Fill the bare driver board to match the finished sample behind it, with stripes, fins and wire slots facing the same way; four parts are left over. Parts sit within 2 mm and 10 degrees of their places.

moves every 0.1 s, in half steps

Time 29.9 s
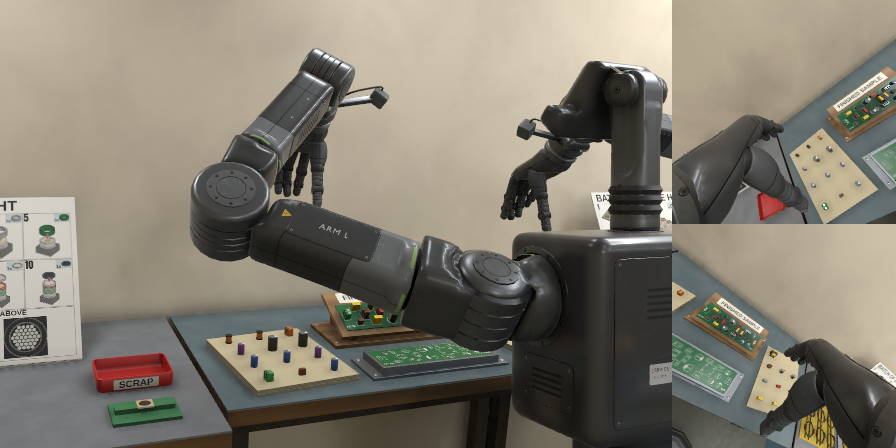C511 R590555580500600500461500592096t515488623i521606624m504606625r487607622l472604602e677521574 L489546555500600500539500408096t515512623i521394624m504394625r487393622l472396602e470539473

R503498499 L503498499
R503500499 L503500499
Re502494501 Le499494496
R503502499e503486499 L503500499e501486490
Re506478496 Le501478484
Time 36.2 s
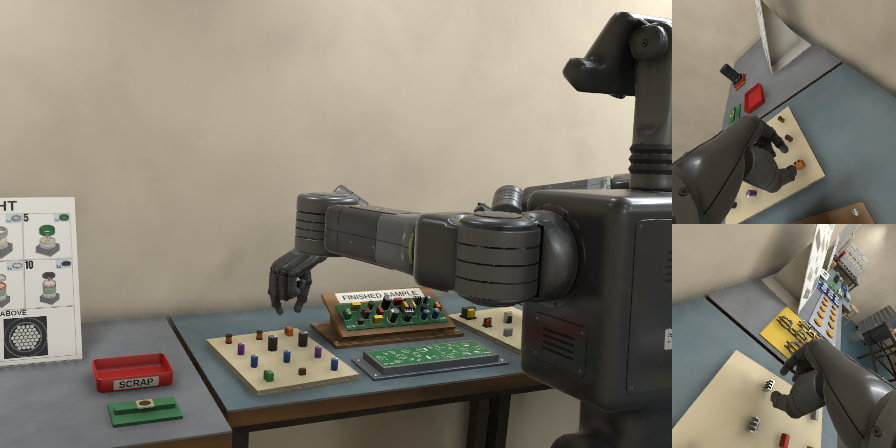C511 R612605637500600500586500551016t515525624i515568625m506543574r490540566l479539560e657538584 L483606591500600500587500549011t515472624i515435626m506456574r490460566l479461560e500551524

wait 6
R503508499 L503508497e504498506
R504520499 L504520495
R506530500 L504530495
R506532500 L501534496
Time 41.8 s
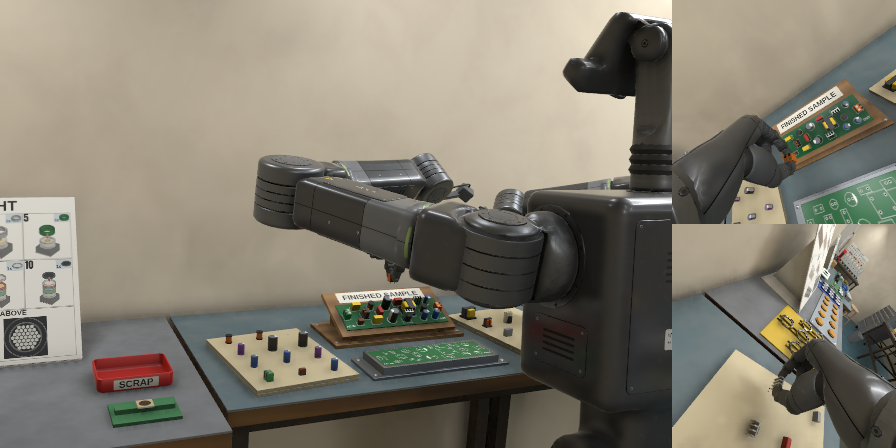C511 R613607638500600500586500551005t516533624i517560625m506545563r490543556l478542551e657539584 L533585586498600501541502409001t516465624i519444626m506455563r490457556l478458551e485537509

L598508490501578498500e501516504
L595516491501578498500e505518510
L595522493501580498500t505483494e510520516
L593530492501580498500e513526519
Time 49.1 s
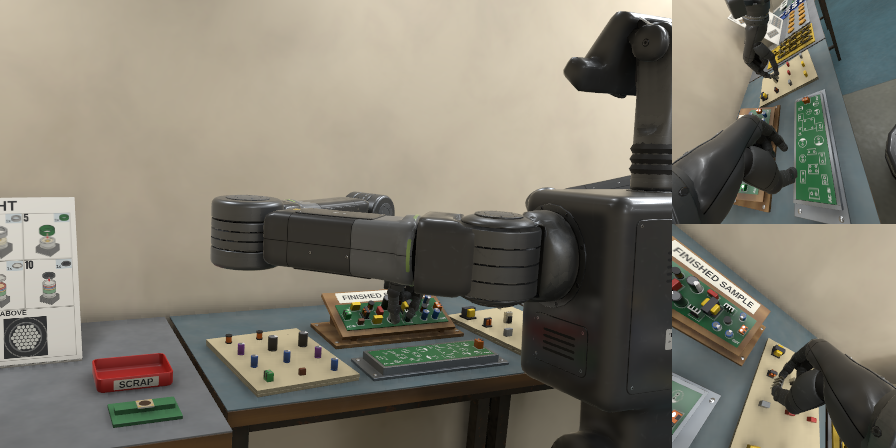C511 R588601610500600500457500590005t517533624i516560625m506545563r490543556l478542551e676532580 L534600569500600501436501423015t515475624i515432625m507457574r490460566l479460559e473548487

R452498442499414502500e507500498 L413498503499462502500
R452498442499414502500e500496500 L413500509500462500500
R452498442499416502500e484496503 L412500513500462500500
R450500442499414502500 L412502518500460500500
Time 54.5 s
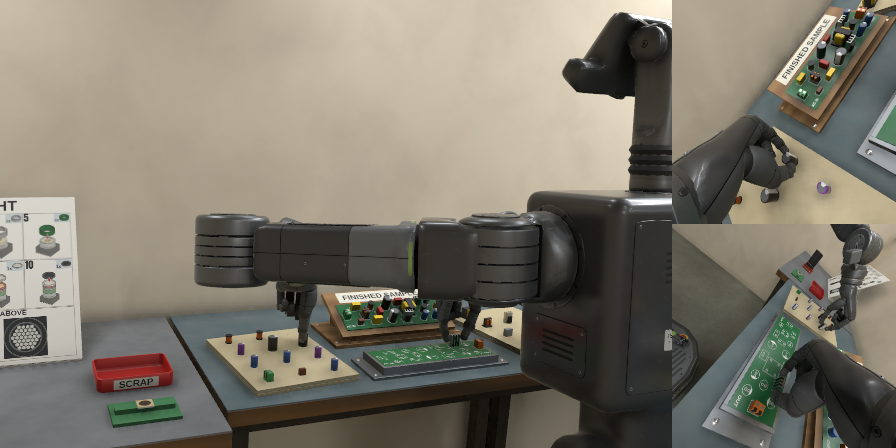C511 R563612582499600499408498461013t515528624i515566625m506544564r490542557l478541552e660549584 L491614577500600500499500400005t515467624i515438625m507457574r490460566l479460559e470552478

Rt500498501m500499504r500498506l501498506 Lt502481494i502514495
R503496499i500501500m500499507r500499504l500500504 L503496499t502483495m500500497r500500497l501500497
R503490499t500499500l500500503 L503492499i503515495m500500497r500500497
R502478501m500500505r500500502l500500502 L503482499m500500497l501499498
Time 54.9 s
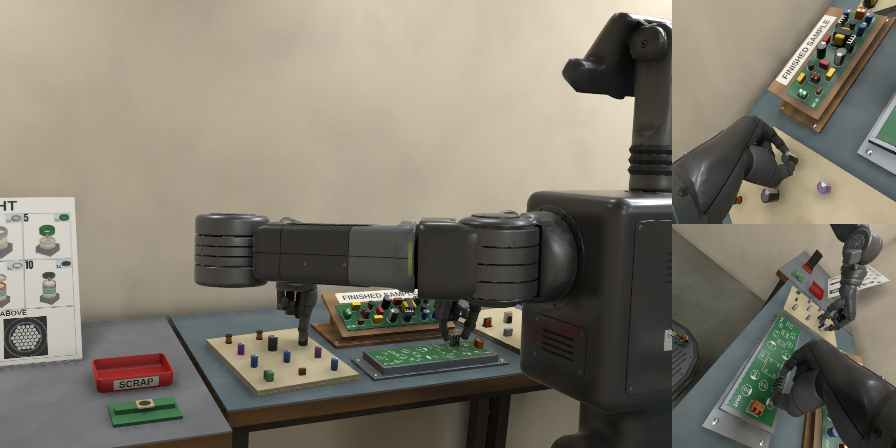C511 R563612582499600499408498461014t515526624i515568626m506543572r490541562l478540557e660549584 L491613577500600500499500400003t515465624i516438625m507456570r490460562l479460556e470552478

R502462501r500500502 L502470501m500500497r500500497l500500498
R503456499m500500502r500500502 L502464501i502516494m500500497l500500498
R503458499m500500502r500500502l501500501 L503464499m500500497r500500497l500500498
R503470499r500500502 L503474497
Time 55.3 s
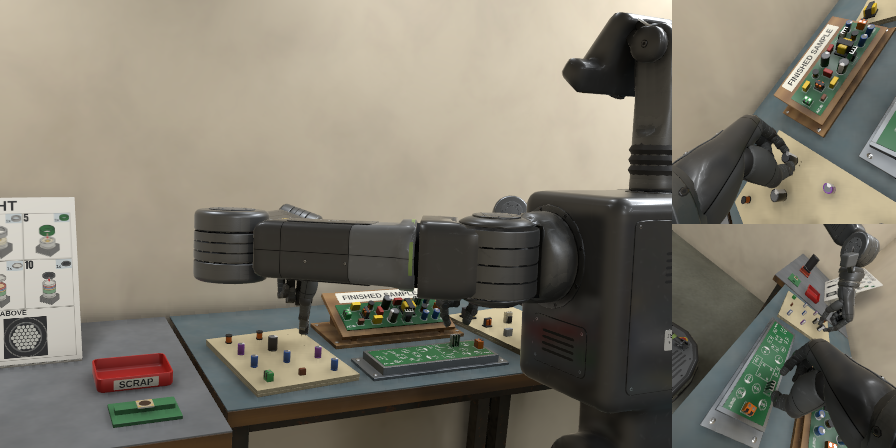C511 R563604582499600499408498461014t515526624i515568626m507543574r490540565l479540559e661545584 L491607577500600500499500400003t515465624i516438625m507456566r491460559l479460554e470551477

Lt502484494m500500497r499499498l500499498
Rl500499501
hold
Li502515495m500499499r500499499l500499499
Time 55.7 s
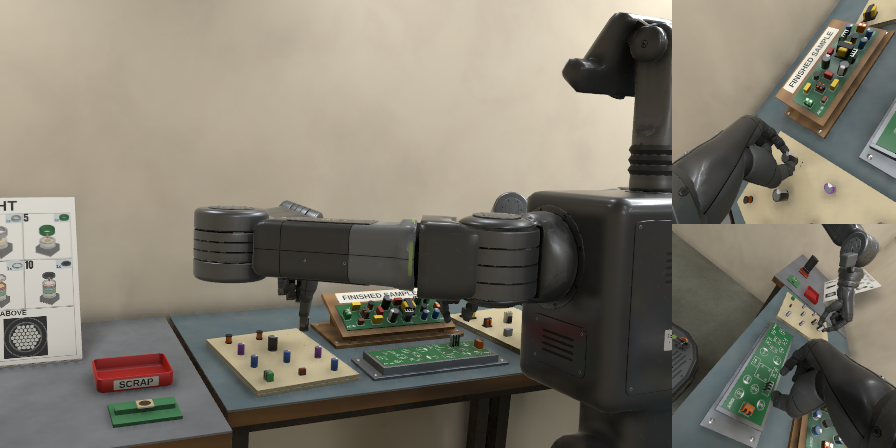C511 R563603582499600499408498461015t515526624i515568626m507543574r490540566l479539560e661545584 L491607577500600500499500400003t515465624i516438625m507456563r490459557l478459552e470550477

R503496499t500499500 L503494499
R510490509 L511484497500502500500
R520484523500498500500 L525470495r500499499l500500499
R538480546500496500500e520496498 L548458488
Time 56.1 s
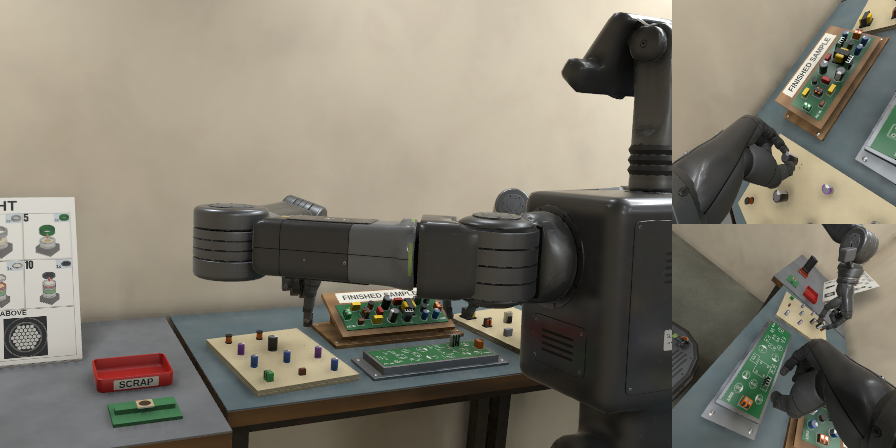C511 R565601585499600499408499460015t515525624i515568626m507543574r490540566l478539560e662545584 L494603576500600500498500400003t515465624i516438625m507455563r490458556l478458551e470549477

R552482561500494500500e528498497 L569452481502502501500
R560484574502494501500e529504495 L588456476e499480504
R561490579502494501500e524510497 L596464477502504501500e504482514
R562494581501494498500e518510497 L603474481e506486525
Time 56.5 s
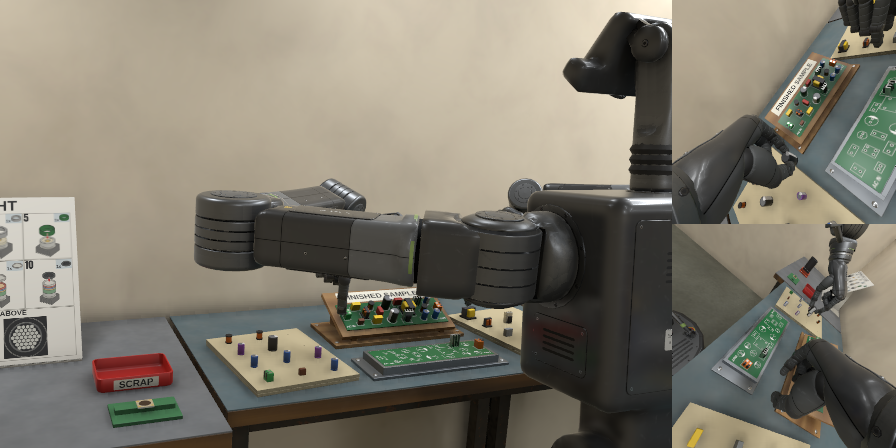C511 R577599599499600500410498456015t515525624i515568626m507543574r490540566l478539560e668545583 L510595572499600502496502400003t515465624i516438625m507455563r490458556l478458551e470546478

R562500581501494498500e509510499 L606484486500504500500e510494541
R562502581501494498500e504510499 L609492495e516498556
R563506579500494500500e497510501 L606502503503504499500e521502566
R561510577500494500500e489510503 L604516511e526508574
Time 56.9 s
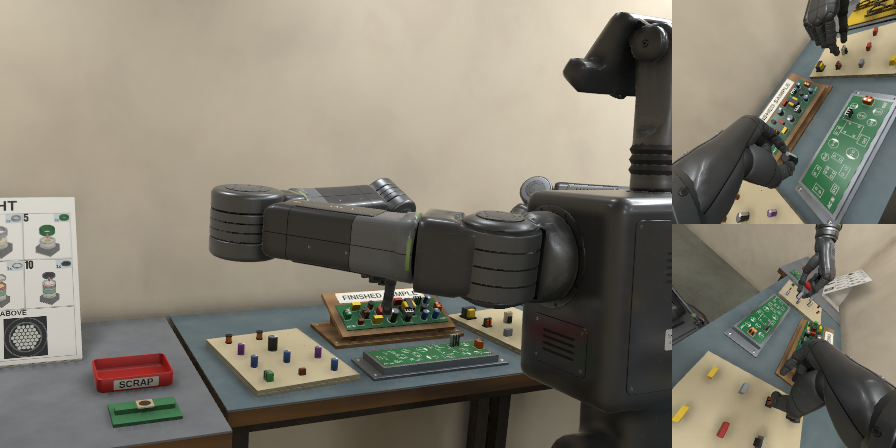C511 R589600616499600499412499453015t515525624i515568626m507543574r490540566l479539560e670547583 L531595571500600503494503400003t515465624i516438625m507455563r490458556l478458551e473545488

R557512576503494499500 L594528516502504501500e532514576
R548514564503494499500 L577536517
R540518551 L555540512
R526516531501496498500 L532532504503502499500
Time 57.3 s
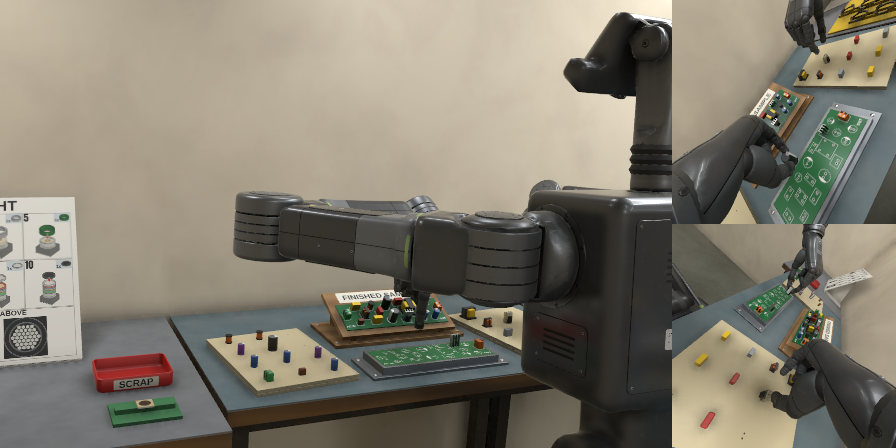C511 R599604628499600500414499450015t515525624i515568626m507543574r490540566l478539560e666549584 L545602575499600503492503400003t515465624i516438625m507455563r490458556l478458551e479549501

R513508517 L516520501
R504502506 L505508497
hold
R501498498
L501498498
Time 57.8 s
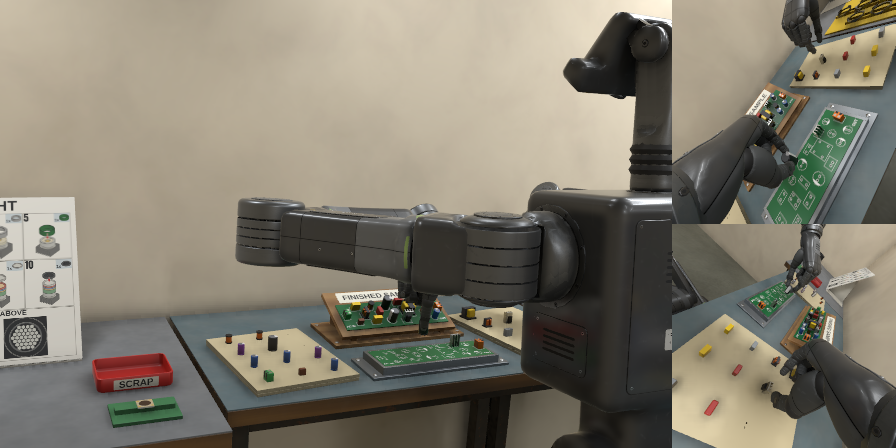C511 R600605630500600500414500449015t515525624i515568626m507543574r490540566l478539560e664550584 L547604575500600504492504400003t515465624i516438625m507455563r490458556l478458551e480551502

hold
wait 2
R497496495 L499500497
hold
hold
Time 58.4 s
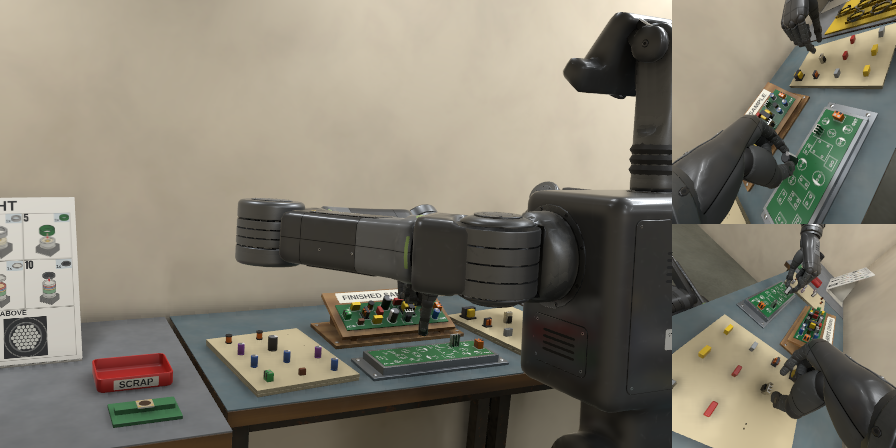C511 R600604629500600500414500449015t515525624i515568626m507543574r490540566l479539560e664550584 L546605575500600504492504400003t515465624i516438625m507455563r490458556l478458551e480551502

L499498497
R501498498
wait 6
R501508498 L501508498
R501520498 L501518498
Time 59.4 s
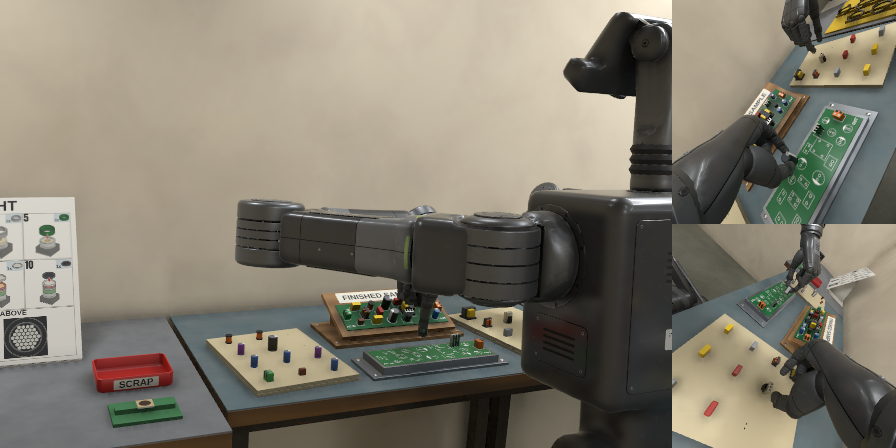C511 R600606629500600500414500449015t515525624i515568626m507543574r490540566l479539560e664551584 L546606574500600504492504400003t515465624i516438625m507455563r490458556l478458551e480551502

R501530498 L501524498
R501534498 L501520498
R501530498 L501516498
R501526498 L501512498503500499500
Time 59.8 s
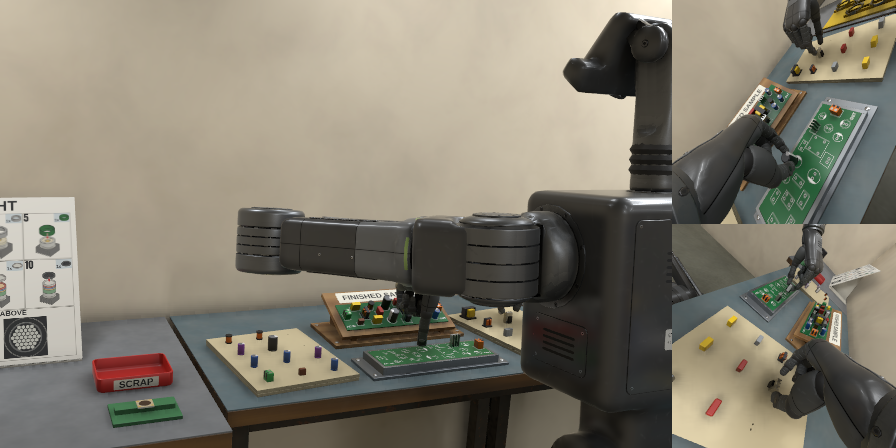C511 R600612629500600500414500449015t515525624i515568626m507543574r490540566l478539560e663554584 L546610575500600504492504400003t515465624i516438625m507455563r490458556l478458551e480554502

R499516497 L501508498
R499510497 L501506498
L498504499
hold
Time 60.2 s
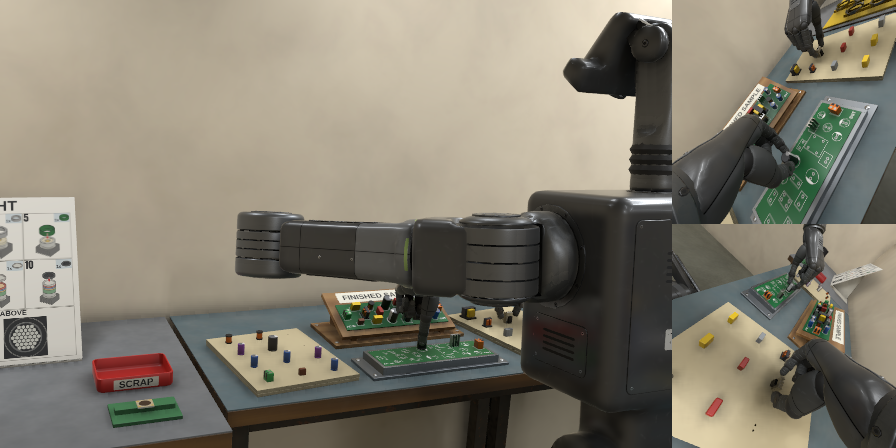C511 R600614629500600500414500449015t515525624i515568626m507543574r490540566l479539560e663556584 L546612575500600505492505400003t515465624i516438625m507455563r490458556l478458551e480555501

L501500498
L501500498
hold
hold
hold
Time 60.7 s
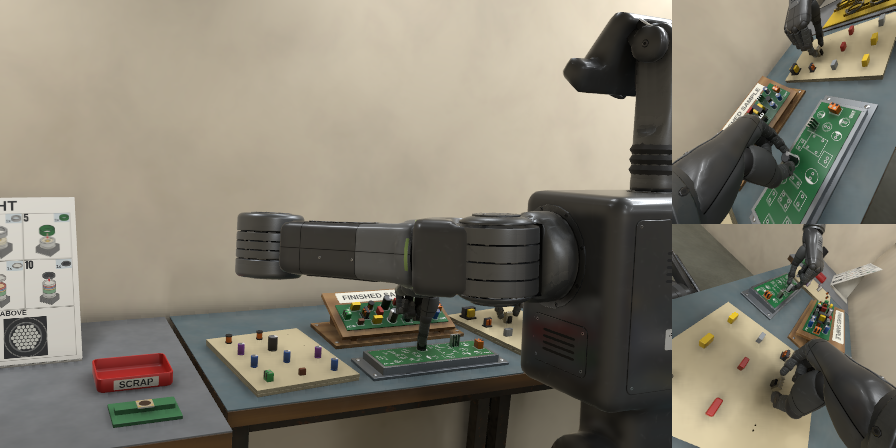C511 R600614629500600500414500449015t515525624i515568626m507543574r490540566l479539560e663556584 L546612575500600505492505400003t515465624i516438625m507455563r490458556l478458551e480556501

L501500498
L501502498
hold
R501498498
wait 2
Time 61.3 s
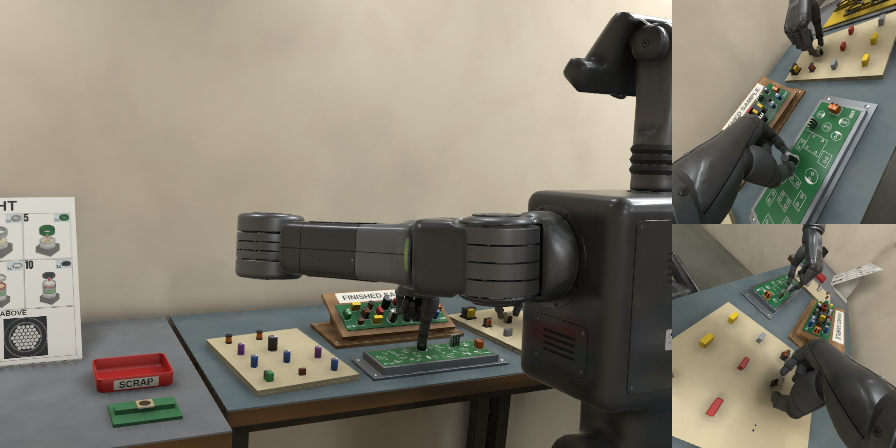C511 R600614629500600500414500449015t515525624i515568626m507543574r490540566l479539560e663556584 L546612575500600505492505400003t515465624i516438625m507455563r490458556l478458551e480556501

Rt501504500i500495500 Lt501492498i501508498
Lt500499500i500501500
Rt500504500i500495500 Lt500501500i500499500
Rt500503500i500494500 Lt500501500i500498500
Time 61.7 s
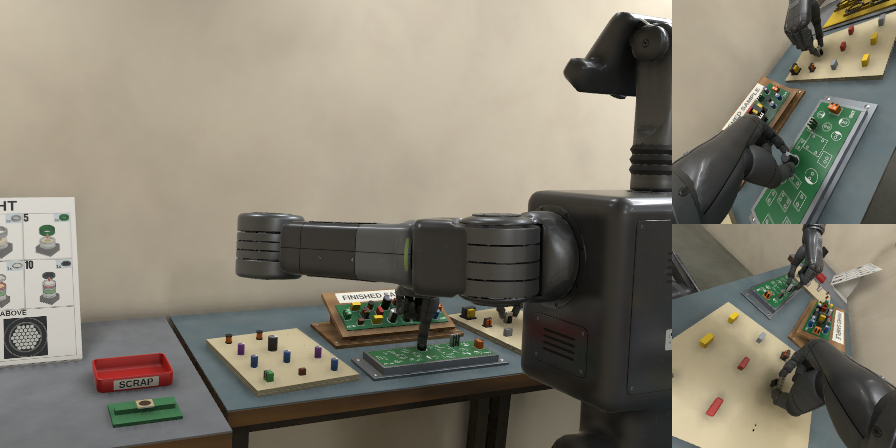C511 R600614629500600500414500449009t515529624i516563626m507543575r490540566l479539560e663556584 L546612575500600505492505400006t515467624i515436625m507455563r490458556l478458551e480556501

Rt499503500i500494500 Lt500502500i500498500
Rt500503500i501494500 Lt500502500i500497500
Ri501496498m500501499l500500499 Lt500506500i500496500m500501504r500500503l500501503
Rt501509497i502490496m500500497r500500498l501501498 Li500498500m500502507r500501504
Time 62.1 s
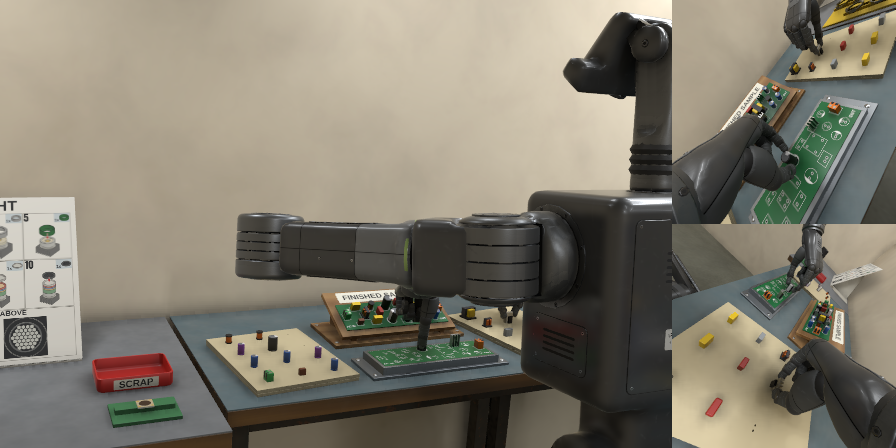C511 R600614629500600500414500449007t515530625i516559626m507544574r490540566l478539560e663556584 L546613575500600505492505400012t515471624i515433625m507456565r490458558l478459552e480556501

Rt502516495i503484494r500500497l501500497 Lm500502507r500503504l501502506
Rt502517494i502484494m500500497r500500497l501501497 Lt500502500m499500506r500501505l501501503
R501496498t502517495m500500497r500500497 L501494498m499499504l500500503
R501492498m500500497r500500497l501500498 L501488498m500499503r500500504l500500502
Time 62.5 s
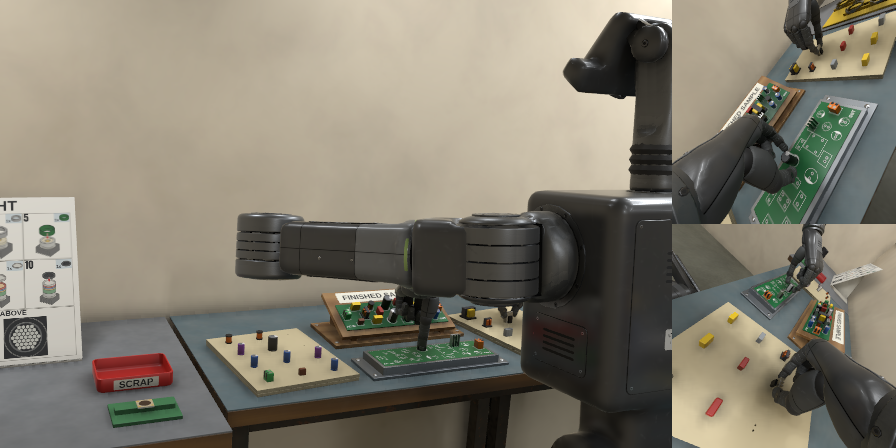C511 R600614629500600500414500449005t515531624i516559625m507544570r490540562l479540556e663556584 L546612575500600505492505400014t515474624i515432625m506457572r490459563l478460557e480556501

R501482498m500500497r500500497l500500498 L501478498r500500502
R501470498m500500497r500500497l500500498 L499464497m500500502r500500502l500500501e499474502
R501464496 L501456498l501500501
R501464496m500500497r500501497l500501498e504478499 L501458498r500500501
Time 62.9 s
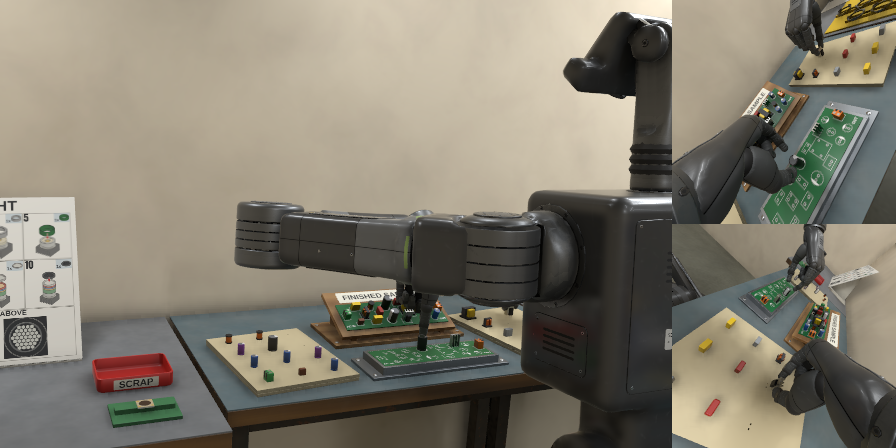C511 R600609629500600500414500449005t515531624i516559625m507544567r490540559l479540554e663554584 L546606575500600505492505400014t515474624i516432625m506457574r490459565l479460559e480552501

R501474496 L501470498
Rm500500497l500501498 Ll500501501
hold
Rm500501498r500501499l500501499
hold
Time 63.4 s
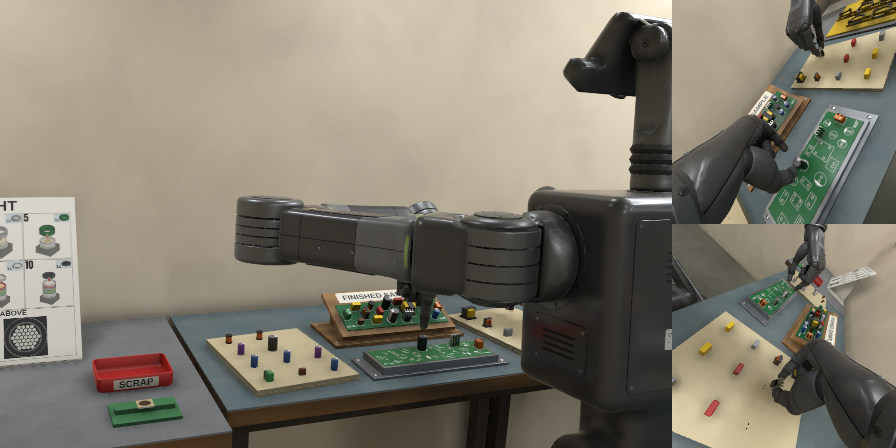C511 R600607629500600500414500449005t515531624i516559625m507544563r490542557l478541551e664551584 L546603575500600505492505400014t515474624i516432625m506457574r490460566l479461560e480550501

R499496496 L497496495500498500500
R491490482500502500500r499501499 L485490489500496500500
R482482465 L465484478500490500500
R469476433500504500500 L435482460498484499500
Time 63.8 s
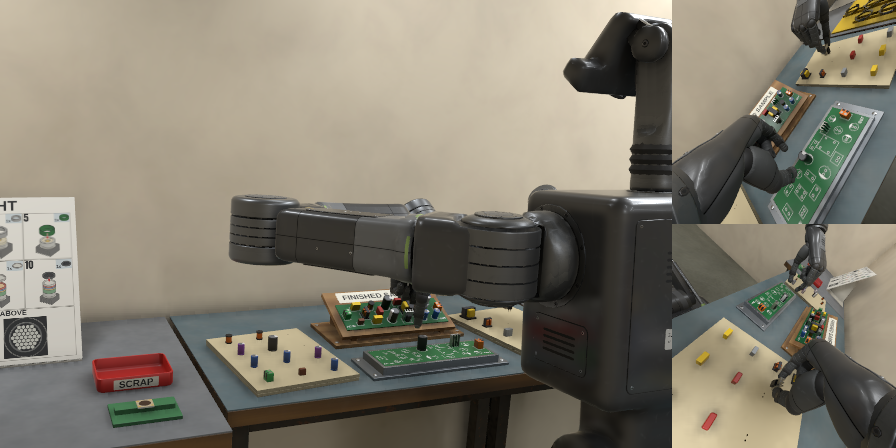C511 R597605625500600500414500450005t515531624i516559625m507545563r490542556l478542551e666551583 L542601572500600504496504400014t515474624i516432625m506457574r490460566l479461560e478550499

R460476409499506502500 L411482444498478499500
R451478392499506502500e543482491 L393486434497474501500e461488395
R446482388499506502500e527480494 L388492430497472501500e468488386
R442486388499506502500 L388500430498472499500e475492383
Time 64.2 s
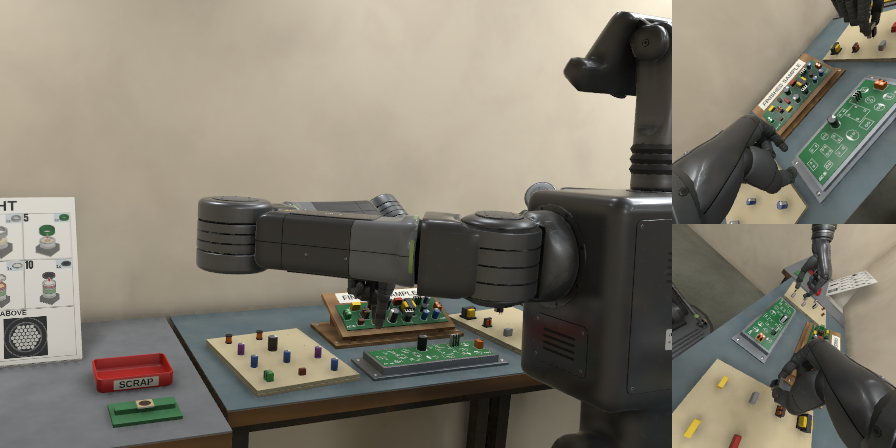C511 R587602605499600500412499453005t515531624i516559625m507545563r490543556l478542551e674547582 L521599560500600503514503401014t515474624i516432625m506457574r490460566l479461560e470548479

R439490392499506502500 L388504432498472499500
R432494394499506502500 L388506432496472499500
R426494398499506502500e464484507 L388508432496472501500
R422500403497506501500e446482510 L390512432497472501500
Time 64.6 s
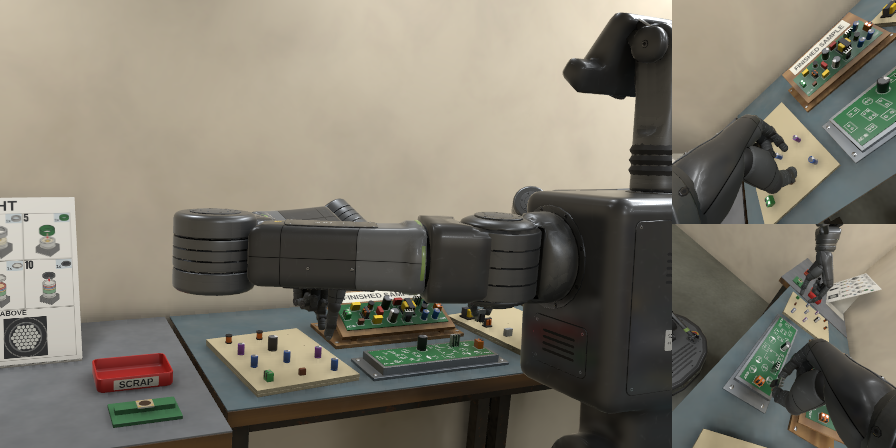C511 R573601584499600500410499457005t515531624i516559625m507545563r490543556l478542551e671545583 L498601546500600501533501406014t515474624i516432625m506457574r490460566l479461560e468548455

R424504412497506501500e438482509 L397516435497474501500
R430512425499506502500 L409520443498476499500
R441514441 L427518453498482499500
R462514460499504502500 L451514469498488499500
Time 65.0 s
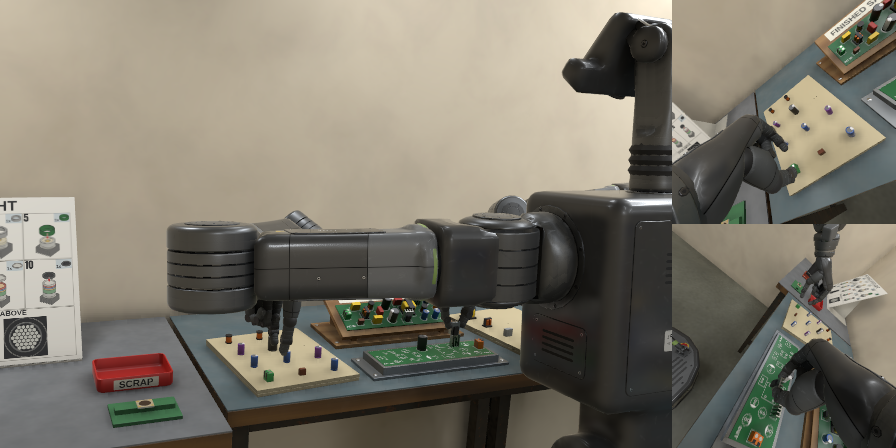C511 R559603571499600499408498460005t515531624i516559625m507545563r490543556l478542551e659542584 L481605536500600500546500411014t515474624i516432625m506457574r490460566l479461560e471548439

R482510477 L474510483499492502500
R495504490 L492504493
hold
L503496499500500500500
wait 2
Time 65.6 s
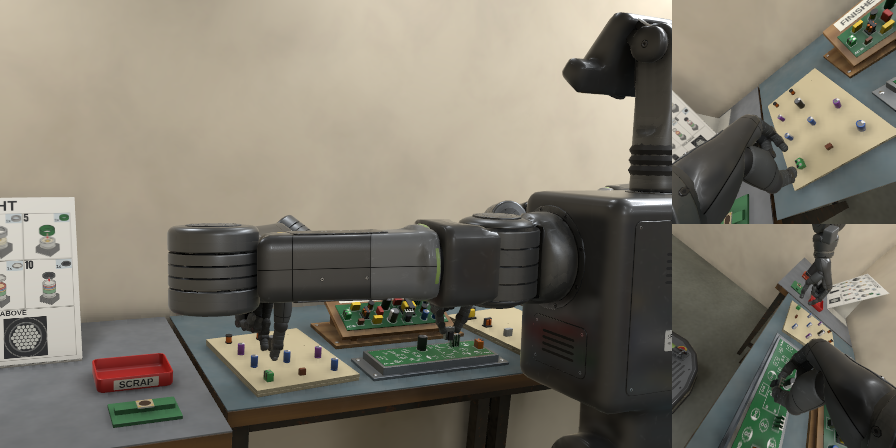C511 R557604569498600499408498461005t515531624i516559625m507545563r490543556l478542551e656543585 L478606535500600500548500413014t515474624i516432625m506457574r490460566l479461560e471548437

hold
hold
R506500502 L504496501
hold
hold
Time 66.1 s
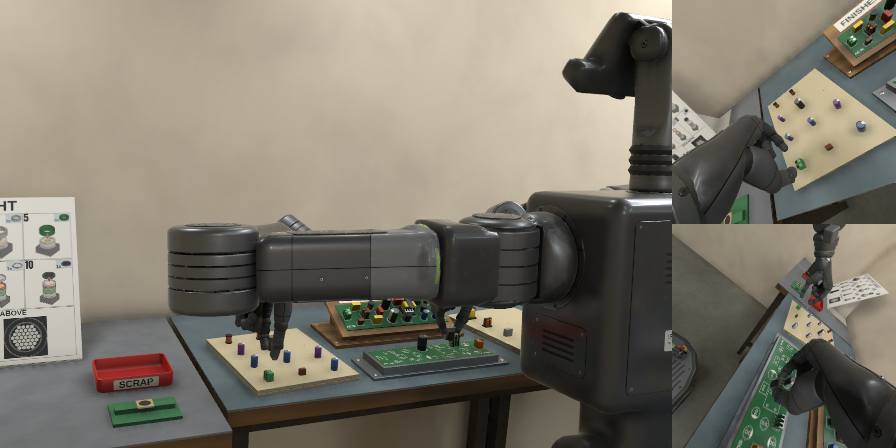C511 R558605569498600499408498461005t515531624i516559625m507545563r490543556l478542551e656543585 L479606535500600500548500413014t515474624i516432625m506457574r490460566l479461560e471548437

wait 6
R503508499500498500500 L503510499
R503518499 L503520497
R503524499501498498500 L503532497
R503520499 L503534499
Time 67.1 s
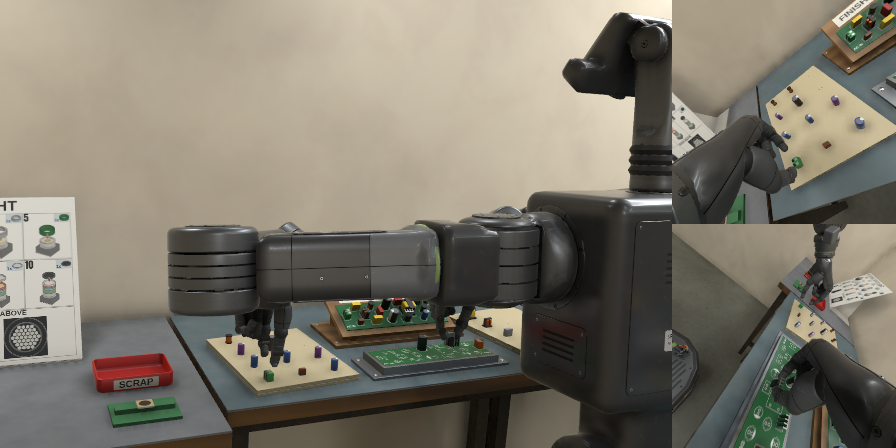C511 R558608569499600499408498460005t515531624i516559625m507545563r490543556l478542551e656545585 L479610535500600500548500413014t515474624i516432625m506457574r490460566l479461560e471548437

R503516499 L503532499
R503512499 L503526499
R502508501 L503516499
R502506501 L503510499
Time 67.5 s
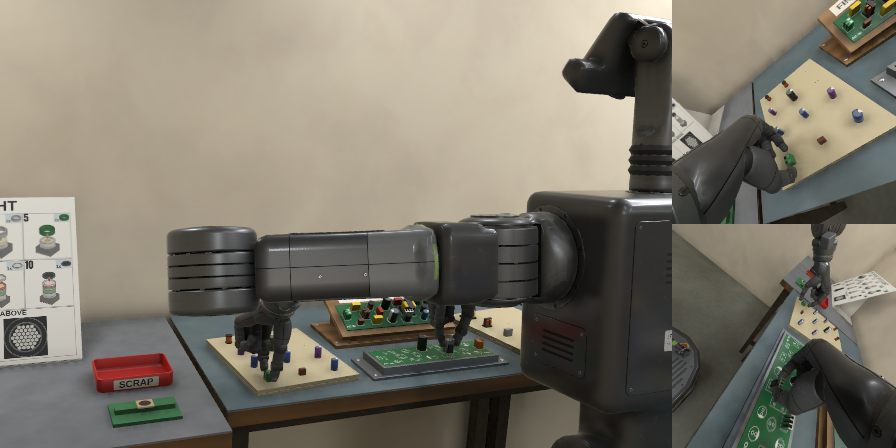C511 R558611569499600499408499460005t515531624i516559625m507545563r490543556l478542551e655547585 L479616535500600500548500413014t515474624i516432625m506457574r490460566l479461560e471549438

R502504501
R503502499
R503500499
hold
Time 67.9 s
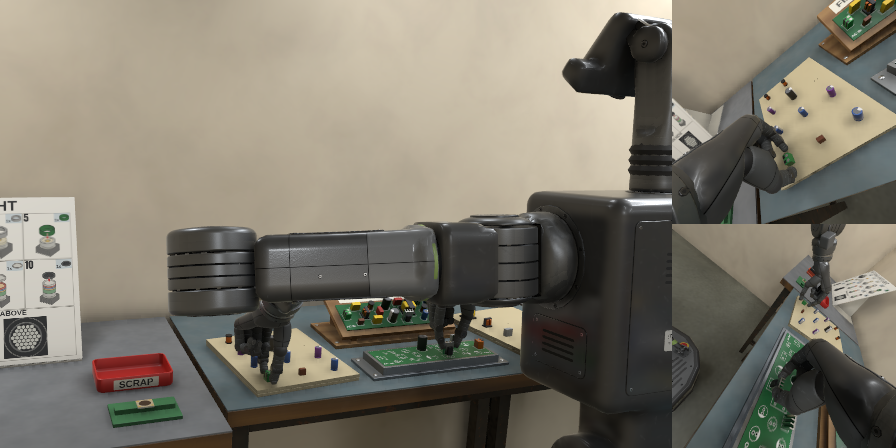C511 R558612569499600499408499460005t515531624i516559625m507545563r490543556l478542551e655547585 L479616535500600500548500413014t515474624i516432625m506457574r490460566l479461560e471549439

hold
R503502499e498494499
hold
R503502499
hold
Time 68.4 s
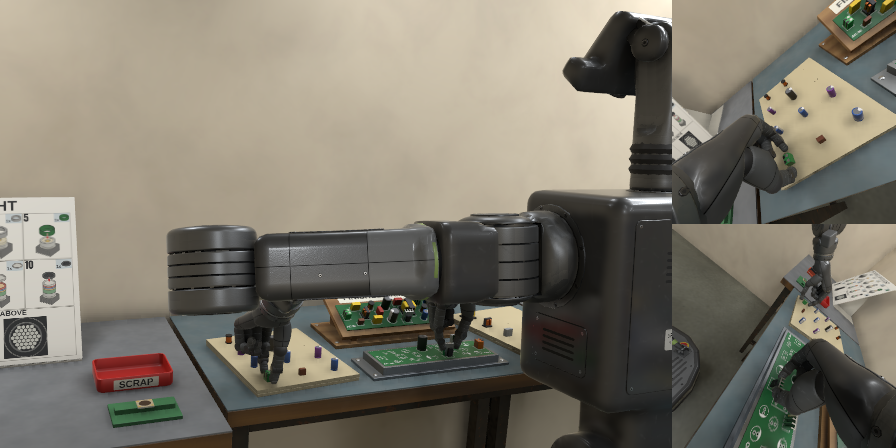C511 R558612569499600499408499460005t515531624i516559625m507545563r490543556l478542551e655546585 L479616535500600500548500413014t515474624i516432625m506457574r490460566l479461560e471549439

hold
hold
Rt501509498i501492498 Lt500495500i499505500
Rt500501500i500499500
Rt500499500i500501500 Lt500495500i500505500
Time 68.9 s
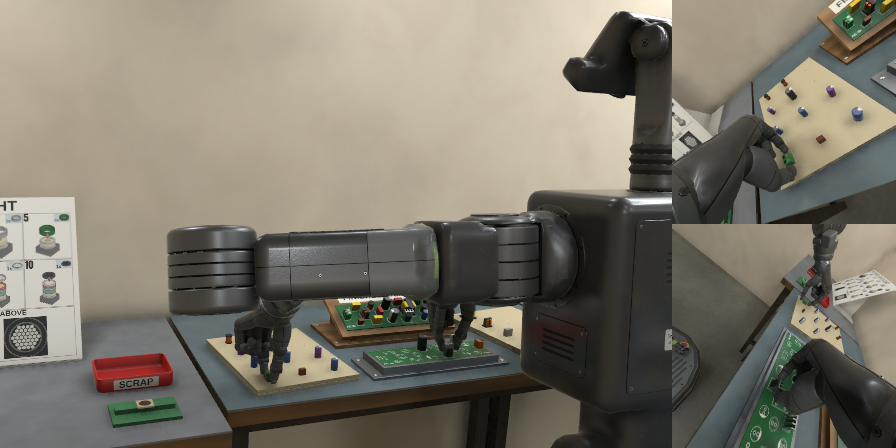C511 R558613569499600499408499460006t515531624i516560626m507545563r490543556l478542551e655546585 L479616535500600500548500413009t515471624i515436626m506457574r490460566l479461560e471549439

Rt500498500i500501500 Lt500496500i501506500
Rt500498500i500502500 Lt500496500i501505500
Rt500497500i499502500 Lt500496500i501506500
Rt500495500i499507499m500499504r500500503l501498502 Lt500496499i500505499m500500499
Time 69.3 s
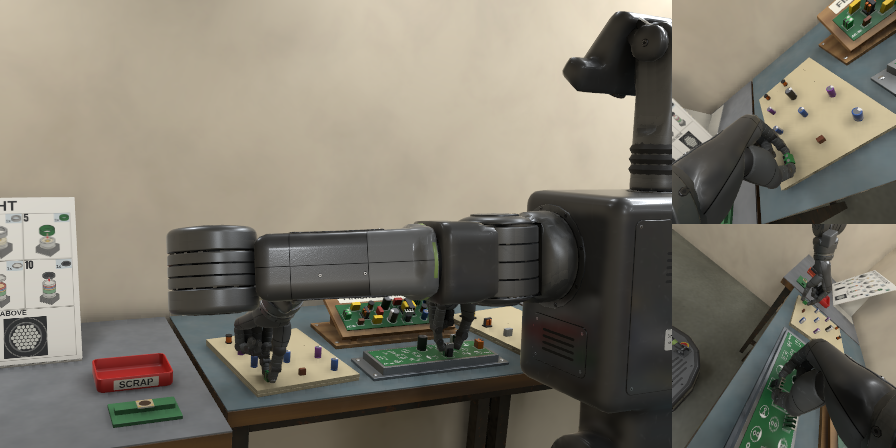C511 R558613569499600499408499460010t515528624i515562626m507545563r490543556l478542551e655547585 L479616535500600500548500413004t515468625i516440626m506457574r490460566l479461560e471549439

Rt500497500r500499504l500499503 Lt501490497i501511496m500500497r500500498l500499498
Rt500499500i500504500m500498505r500498507l501498506 Lt502483494i503516493r500500497l501500497
Rm499500506 Li503516493m500500497l501499497
R503494499r500500504l500500503 L503496499t502481494i503517494m500500497r500500497l501499497
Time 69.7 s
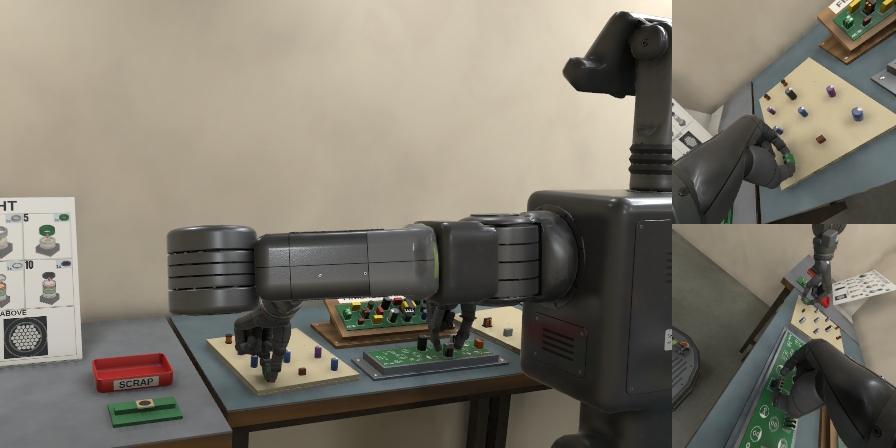C511 R558613569499600499408499460015t515525624i515568626m507543569r490541563l479539557e655547585 L479616535500600500548500413003t515467624i516441625m506457572r490460563l479461557e471549439

R503488499m500501504r500500502l500500502 L503492499t502482494m500500497r500500497
R502476501r500500502 L502482501m500500497l500500498
R502464501m500500502 L502470501i503518493m500500497r500500497l500500498
R503458499m500500502r500500501l501500501 L503464499
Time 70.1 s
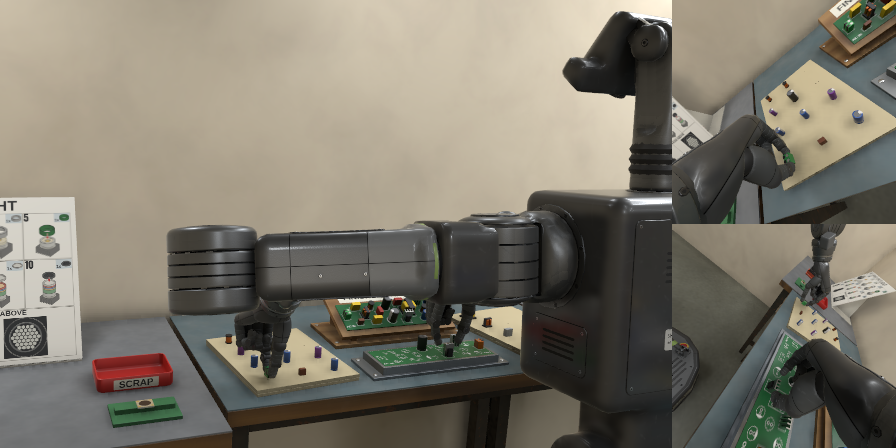C511 R558609569499600499408499460015t515525624i515568626m507544573r490541565l478539559e655545585 L479614535500600500548500413003t515466624i516441626m506456568r490460560l479460554e471549438

R503460499 L503466499m500500497r500499497l500499498
R503468499 L503474499
R503482499500498500500 Lm500500497l500499498
Lm500499498r499499499
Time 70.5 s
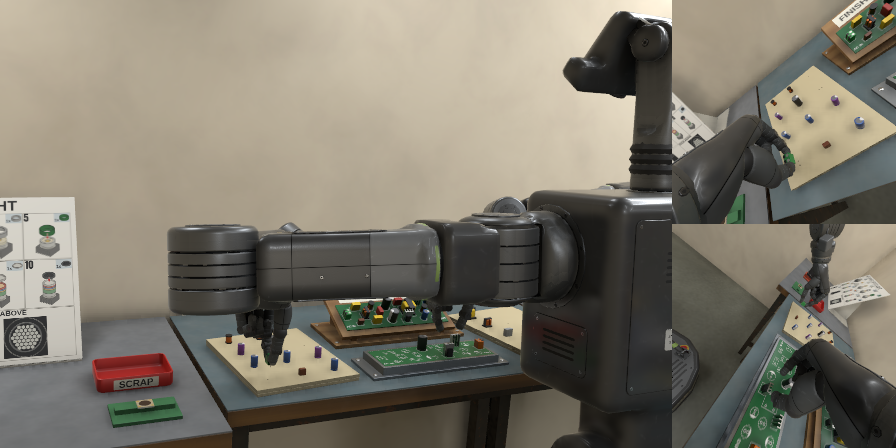C511 R558603569499600499409499460015t515525624i515568626m507543574r490541565l479539559e656542584 L479609535500600500548500413002t515466624i517441626m506456565r490459557l479459552e471548437

hold
hold
R515492511500510500500t500502500i500498500 L511492504t503482494m500499499r500499499
R532486525500520500500t501505499i501494499m500500499e537478497 L522484511
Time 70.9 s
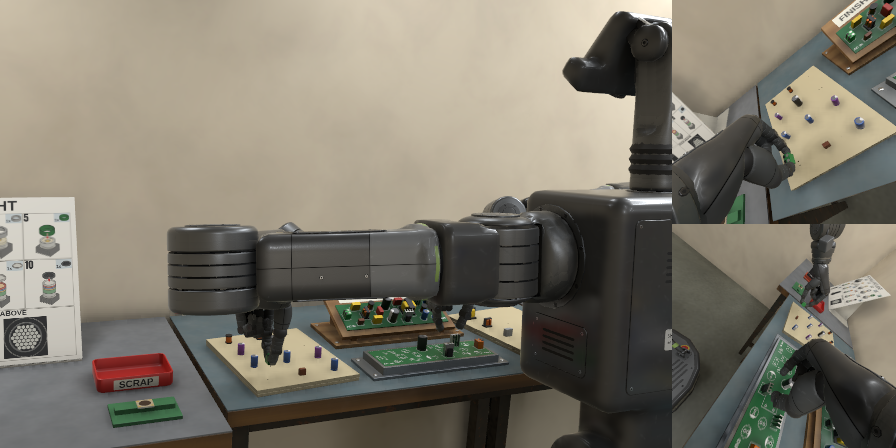C511 R559603569499600499408499461015t515526624i515567626m507543574r490541565l479539559e657542584 L479609535500600500549500413003t515466624i517441626m506455563r490458556l478459551e471548438

R557482546500536500500t500502500i500497500m499500500e566468492 L541478522
R574484562500548500500t500502499i500497499e587468486 L556476529
R585486574500556500500t501507499i501492498m500500499r500500499l500500499e593470480 L566478536
R592492578500558500500t500499500i500499500m500500501r500500501l500499500 L570482537
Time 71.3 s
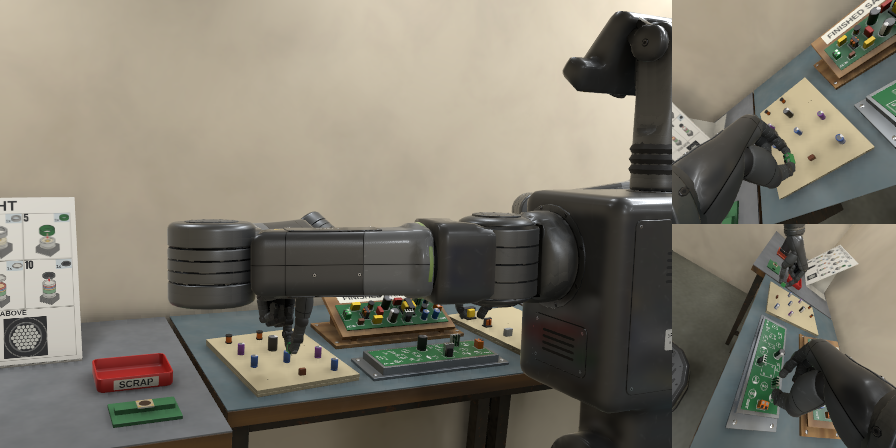C511 R572600581499600499401499490007t515530623i516562624m506543574r490541565l479539559e672536582 L489605540500600500548500413003t515466624i517441626m506455562r490457556l478459551e469548446

R592496578501558498500t500504499i500496499m500500499r500500499l500500499 L572486538502502501500e491496573
R592500578501560498500t499498501i499504501m500500501r500500501l500500501 L572490538
R592502578501560498500 L572492538
R594504581500560500500i499504501e565500469 L572494538
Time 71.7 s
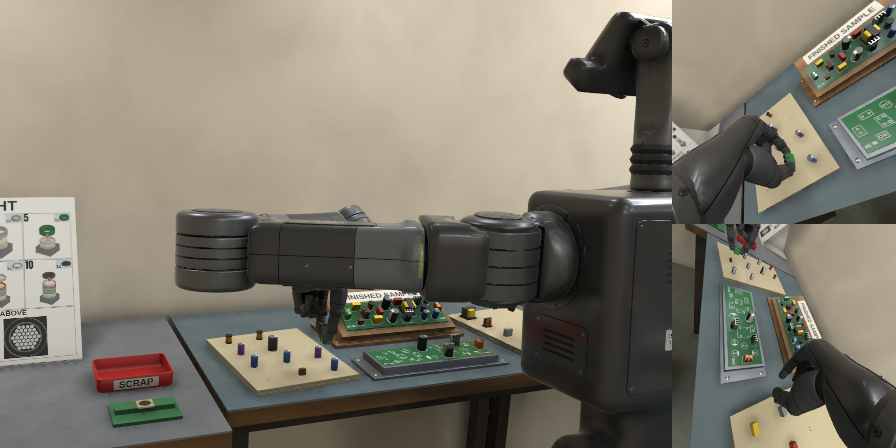C511 R590600596499600500405499530007t515531624i516562625m506543574r490541566l478539560e689535576 L502603548500600501548501412003t515466624i517441626m506455562r490457556l478459551e468548461

R592506578500560500500 L572496538499502502500
R592508578501560498500 L572500538
R589512575501558498500 L570504537t504482494
R584514572501556498500 L566508536
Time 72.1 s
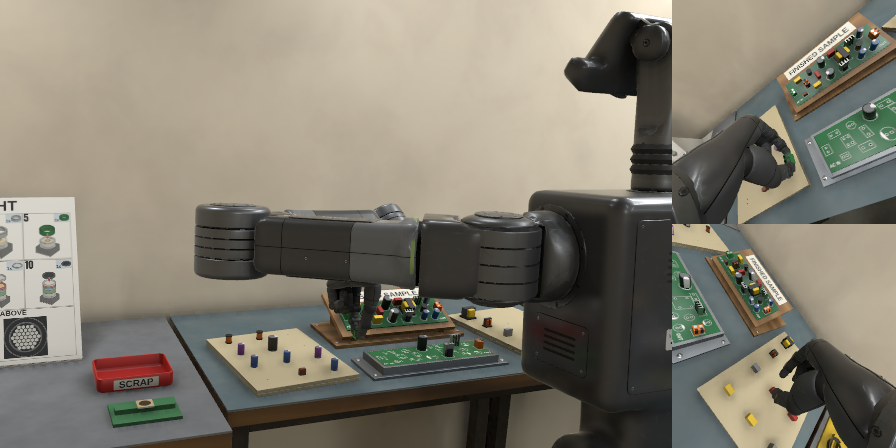C511 R608602612499600500425500566008t515530624i515563625m506543574r490541566l478539560e699536570 L517603556499600501547501412003t515466624i517441626m506455562r490457556l478459551e471550479

R574516564501550498500e521508486 L557512531502500501500e521506572
R561518551501542498500e513506492 L547514524
R539514534503528499500e508502494 L529510514
R524510518501516498500 L515508507
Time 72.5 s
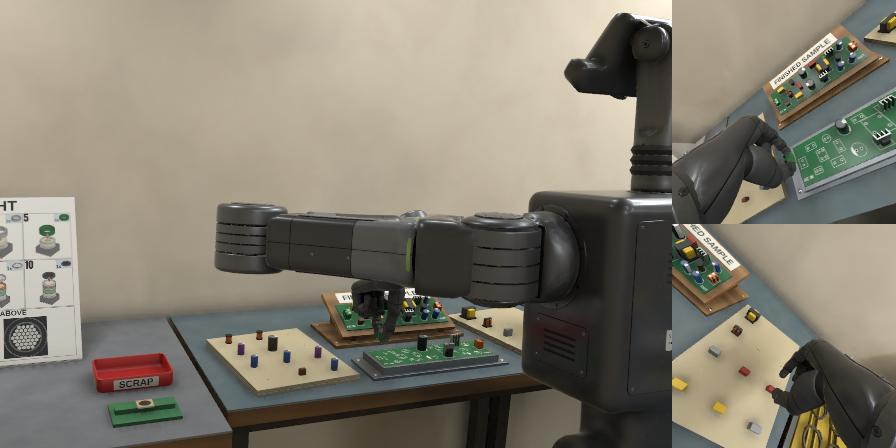C511 R621606622500600500447500585008t515530624i515563625m506543574r490541566l478539560e703538568 L526606561498600501547502412004t516466624i517441626m506455562r490457556l478459551e475551491

L506500502
R503502499500502500500
hold
hold
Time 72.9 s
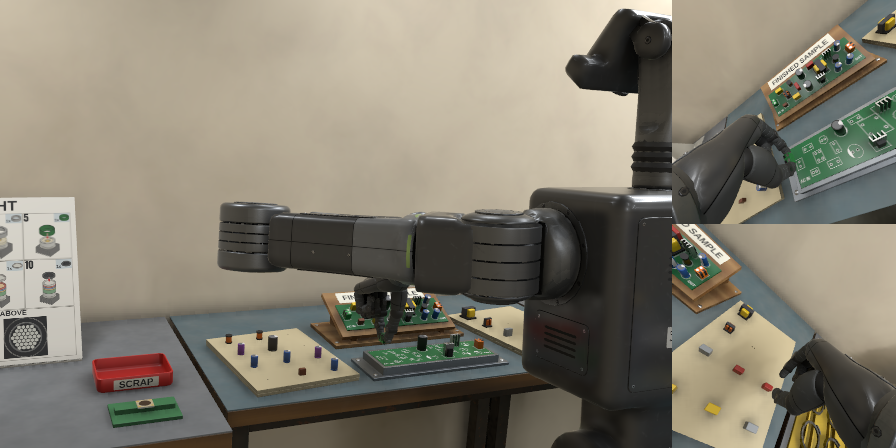C511 R622606624500600500449500586008t515530624i515563625m506543574r490541566l478539560e703538567 L527607561499600501547502412004t516466624i517441626m506455562r490457556l478459551e475551492

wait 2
R497496497 L499500497
L497500497
R497496497
hold
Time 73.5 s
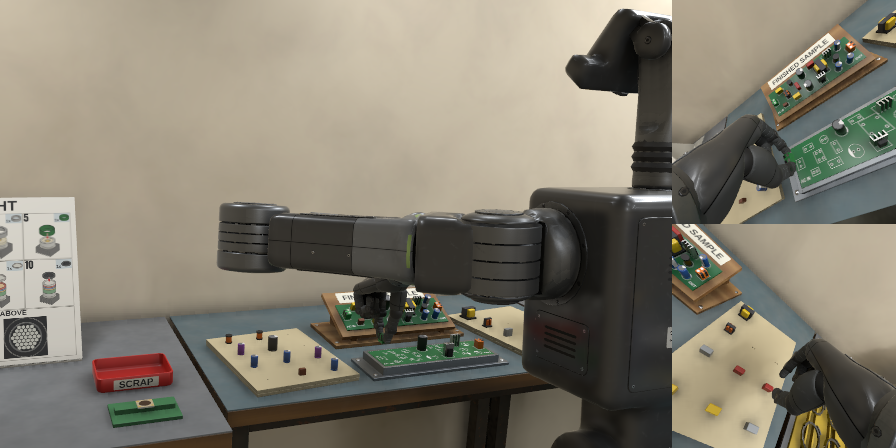C511 R621606623500600500449500586008t515530624i515563625m506543574r490541566l478539560e702538568 L527607561499600501547502412004t516466624i517441626m506455562r490457556l478459551e475551492

hold
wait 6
R501508498 L499508496500506500500
R501520496 L499518496500512500500
R499532496 L499524496499512502500
